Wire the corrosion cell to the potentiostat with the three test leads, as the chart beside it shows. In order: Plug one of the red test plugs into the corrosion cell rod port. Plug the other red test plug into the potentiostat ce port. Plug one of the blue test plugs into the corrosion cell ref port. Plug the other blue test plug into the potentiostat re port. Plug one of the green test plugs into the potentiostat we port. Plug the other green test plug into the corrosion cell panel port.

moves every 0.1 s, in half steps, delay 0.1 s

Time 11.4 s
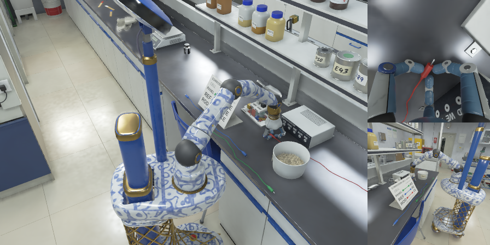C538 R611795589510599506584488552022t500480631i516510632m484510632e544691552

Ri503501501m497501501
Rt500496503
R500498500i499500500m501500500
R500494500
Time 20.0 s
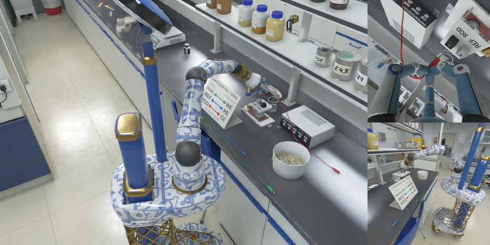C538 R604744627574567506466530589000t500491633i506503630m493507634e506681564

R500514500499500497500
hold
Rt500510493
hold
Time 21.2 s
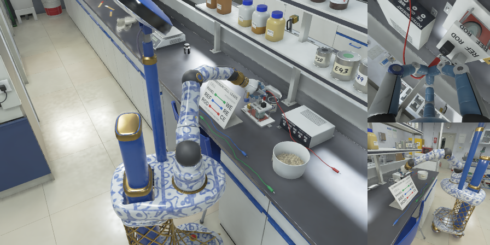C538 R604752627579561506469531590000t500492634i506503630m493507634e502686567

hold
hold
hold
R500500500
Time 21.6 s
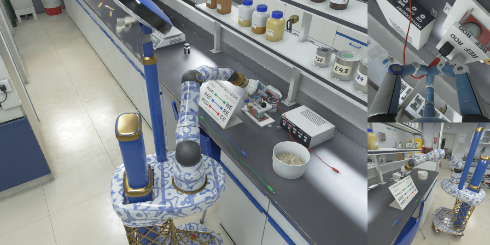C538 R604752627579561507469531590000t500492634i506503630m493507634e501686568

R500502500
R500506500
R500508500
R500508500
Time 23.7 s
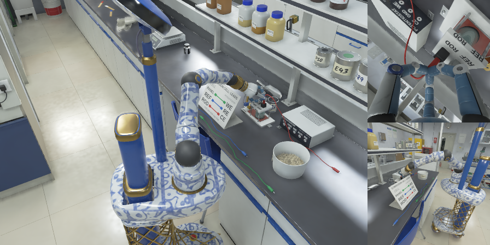C538 R604757627580560506469532590000t500491633i505503630m493506634e501690570

R503494499
hold
Ri489494491m516488484
Rt500514489i487493489m518487482
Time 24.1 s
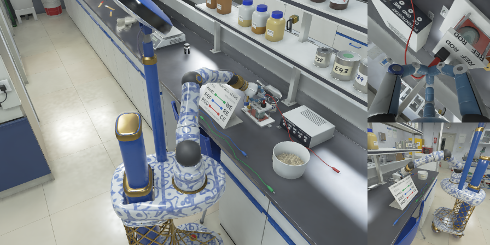C538 R604757627579560506469532590000t500492634i506503630m494507635e501689569

hold
R500498500
hold
hold
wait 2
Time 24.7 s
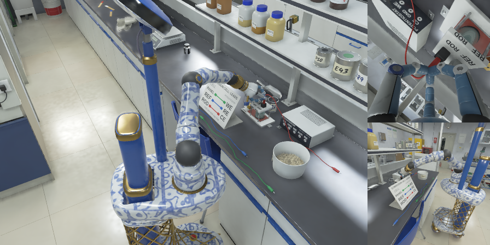C538 R604757627579560506469532590000t500492634i506503630m494507635e501689569

Rt500510491i491495492m513489486
Rt500500496i500500498m502495493
Rt500492499i508505502m492501498
Rt500490499i510506502m490502498
R499500497t500489501i509506503m489504500
Rt500495501m494503501
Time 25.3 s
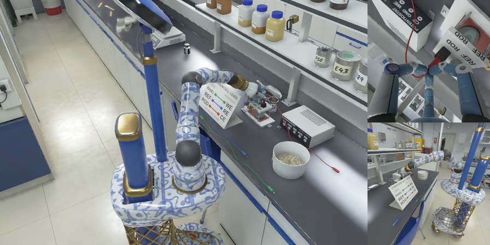C538 R604757627580560506469532590010t500486632i511506631m489507632e501689569

Rt500499500m498501500
hold
R496496500m501500500
R491490500t500499500i502501500m499501500
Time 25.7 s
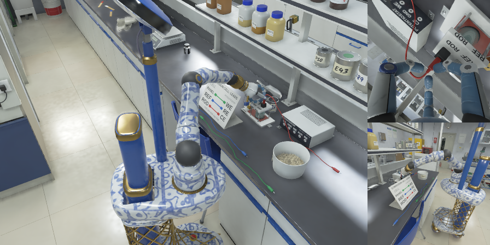C538 R604757627580560506469532590021t500481632i516509632m483509632e501689569

R481482498t500496500i504502500m497502500
R473476496
R466472497
R464472496
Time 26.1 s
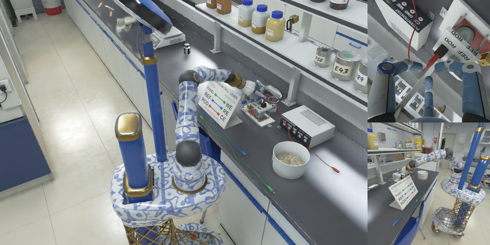C538 R600753627580560506469532590028t500478632i519511632m481511632e498686568

R473482496
hold
R500498500
hold
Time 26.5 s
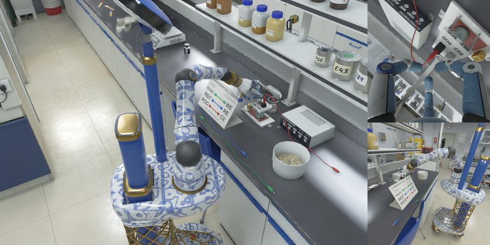C538 R595750626580560506469532590029t500477632i520511632m481511632e495683566

hold
hold
R497484492
R500468482
R516458461499500502500
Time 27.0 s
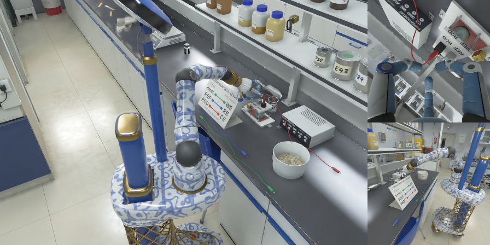C538 R595749626579560506469532590029t500477632i520511632m481511632e494682565

R541458446498498504500
R566466429495498506500
R581476416489498510500
R587494413484496515500
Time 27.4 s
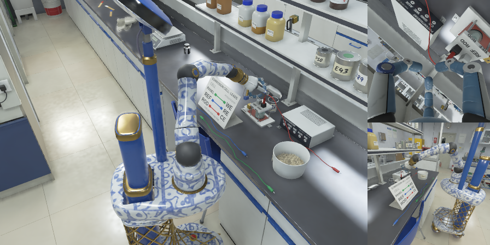C538 R602741615578562506467532589029t500477632i520511632m481511632e499673558

R587510413479494517500
R586522414476494518500
R583530417475494519500
R581536416475496519500
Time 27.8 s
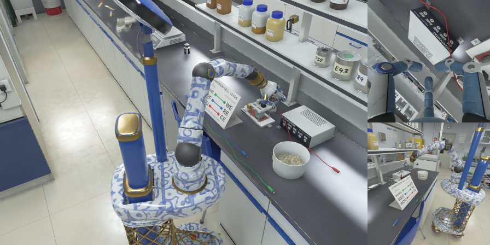C538 R620743596570571499460541582029t500477632i520511632m481511632e516669551

R581542416474496519500
R580548418474496519500e581542492
R579548420475496517500e577550492
R578550417476498513500
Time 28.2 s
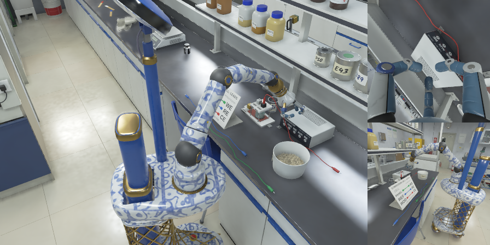C538 R637752578559579486451549572029t500477632i520511632m481511632e534675547

R577550415479498512500
R577550415480500510500
R576550412480500510500
R571548410482500509500
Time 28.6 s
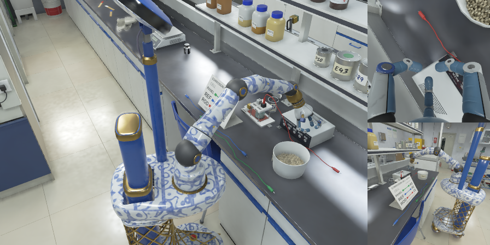C538 R653762560551582474445555563029t500477632i520511632m481511632e550688543

R562546405485500508500
R543548412489500506500
R525552423491500505500
R508550444494500504500
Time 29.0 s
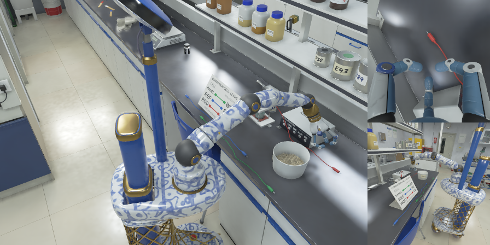C538 R665773540544582464441557557029t500477632i520511632m481511632e563701536

R496546461496500503500
R493536477
R493524486
hold
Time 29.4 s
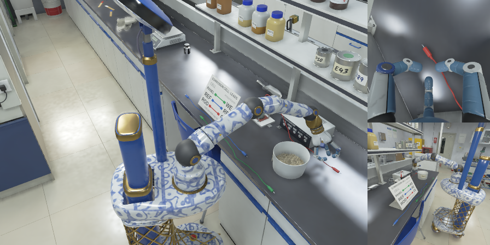C538 R665782531543582462439557555029t500477632i520511632m481511632e565703534

R497502496
hold
R500500500
R502502501
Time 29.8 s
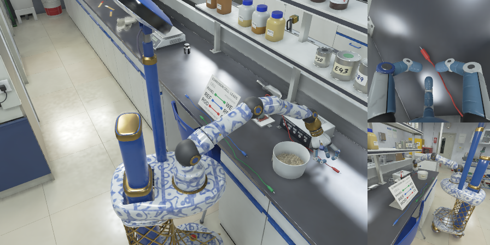C538 R665784530543582462439557555029t500477632i520511632m481511632e565703534

R506508496500502500500
R514516489
R518528484
R522534482500502500500
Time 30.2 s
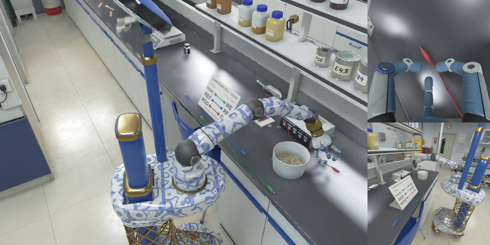C538 R666786529542582461440557556029t500477632i520511632m481511632e566706533

R518530484
R515524487
R509516491
R507512494t500504500i498499500m502499500
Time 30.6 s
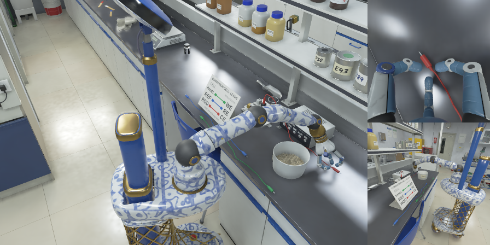C538 R670792525542582461440557556029t500477632i520511632m481511632e570714530

R504508497t500506500i496498500m504498500
R501506498
Rt500504500i496499500m504498500
Rt500503500i496499500m504498500
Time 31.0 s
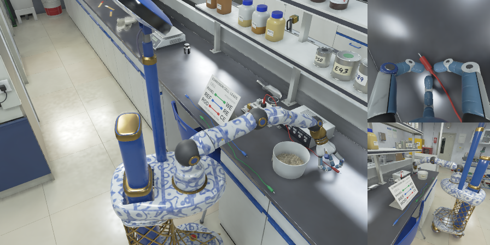C538 R671794525542582461440557556022t500482632i517509632m483509632e570715530

Rt500503500i496499500m504498500
Rt500504500i496499500m504498500
Rt500504500i496499500m504498500
Rt500499500i496499500m504498500
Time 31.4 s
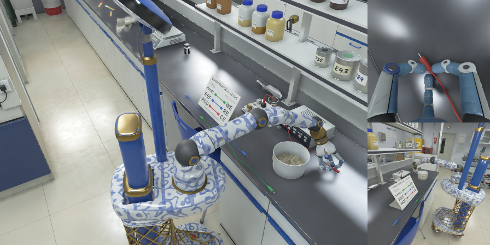C538 R671794525542582461440557556013t500486632i514507632m487507632e570715530

Ri496498500m504498500
Ri500500501m504498500
Rt500502499i498500498m502499498
Rt500504498i496499497m503499497
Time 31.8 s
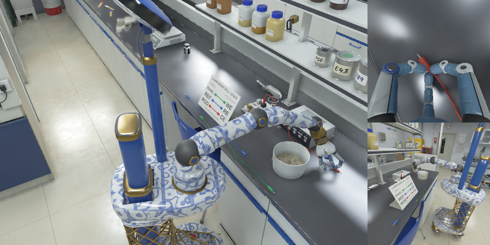C538 R671794525542582461440557556009t500485632i511505632m491505633e570715530

R500498500t500505498
R500490500m503498498
R500478500i495497497m504498497
R500468500m505497497
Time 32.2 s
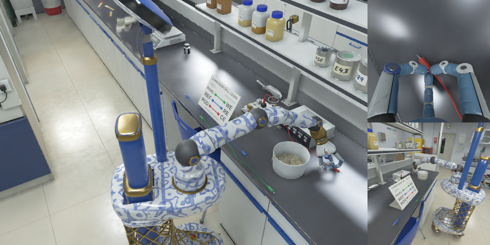C538 R671793525542582461440557556006t500488631i510506632m491505632e570715530

R500460500t500502500i494497497m506497496
R500458500t500503499i493497496m507497496
R500472500i492497496m508497495
Rt500504498i491497495m509497494
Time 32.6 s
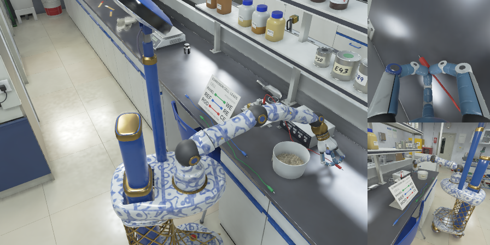C538 R671786525542582461440557556003t500491630i510504631m491503632e569710529

Ri490496494m510496493
Rt500504498i490496493m511496493
R498496499t500505498i489496493m512496492
R496482503500498500500t500505497i488495492m513495491
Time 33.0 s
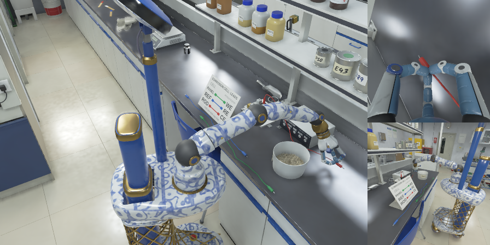C538 R671784525542582461440557556002t500492630i509503632m491503632e569710529

R491466509500496500500
R481446518502492501500t500505497
R471434529501486503500
R461422541503476504500t500506496i487495490m514494489e453412511
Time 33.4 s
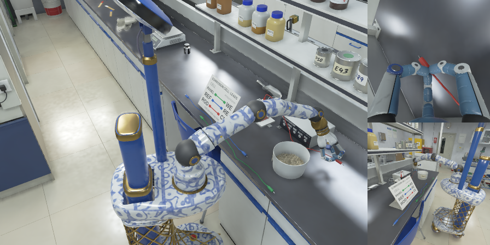C538 R669778527543582463438557554001t500492630i509503633m491503633e567703530

R451418548504470502500t500507496i485494489m515493488e442402506
R441428556504466502500t500508495i484493487m517493487
R434444566502464501500t500509494i483492486m518492485
R430460573502462501500
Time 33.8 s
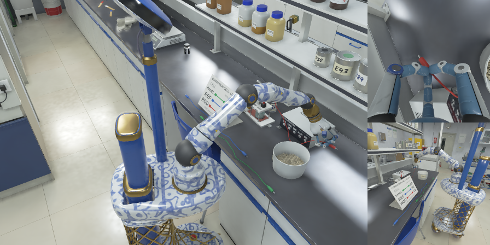C538 R659762537549583474428556542001t500493630i509503633m491503633e555683531

R429474573503460499500m518492485
R427484572504458497500
R426492574502458496500
R426500574501458494500
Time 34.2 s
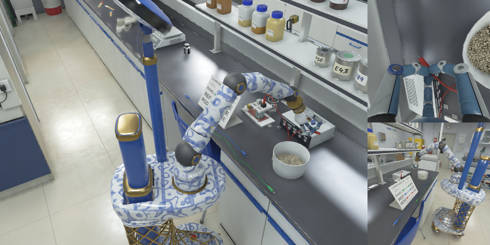C538 R645756553556582491420557520001t500493630i509503633m492503633e542669530

R426506574501458494500
R427514572500460491500
R429524571501460489500
R432540570501462489500t500507495i485493488m516493487
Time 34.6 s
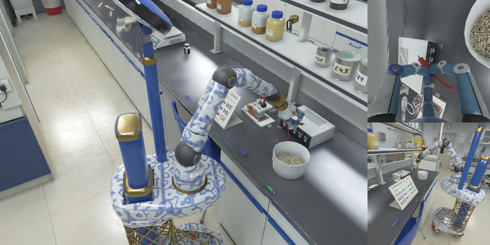C538 R629757569561579509421561495001t500493630i509503633m492503633e532663531

R435556564499464488500t500506496i486494489m514494489
R442574559500466487500t500506497i487495490m514494490
R449584551500468487500e439568611
R464582543500474487500t500506496i487494489m514494489
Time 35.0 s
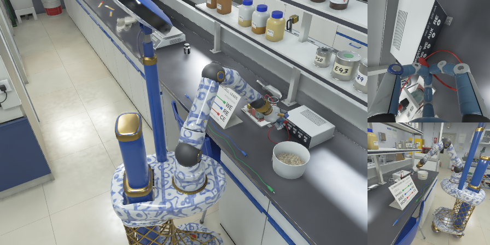C538 R616768584563574525431567474001t500493630i509503633m492503633e521667546

R481574535501480489500t500507495i485493488m516492487
R495560535502486492500t500509494i483492486m518491485
R506544529501490494500i483491485
R513528524
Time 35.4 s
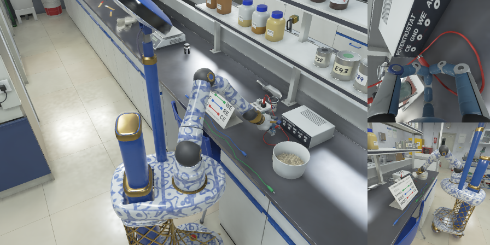C538 R611784593563569535441572464001t500493631i509504633m492503633e515683563

R517512517t500509493
R510504507t500506496i486494490m514493489
Ri487494490
hold
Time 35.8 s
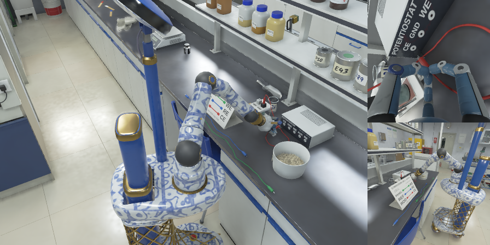C538 R614788597563568536443573463001t500493631i509504633m492503634e517688565

hold
R510496502500504500500
R519492507499508502500
R518492508
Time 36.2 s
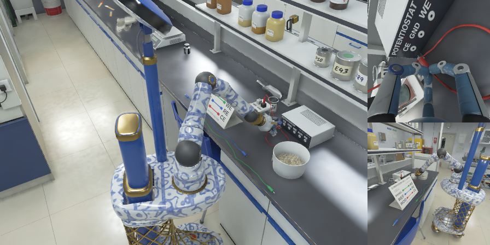C538 R615787597564568536443573463001t500493631i509504634m492503634e517688565

R511494505500504500500
R504498502
hold
hold
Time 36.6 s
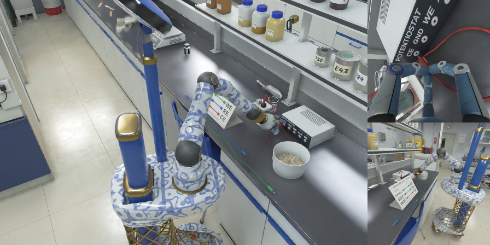C538 R617786598565569533441573465001t500493631i509504634m492503634e519687564

hold
R502500501
R505500503
R507500503
R508500506
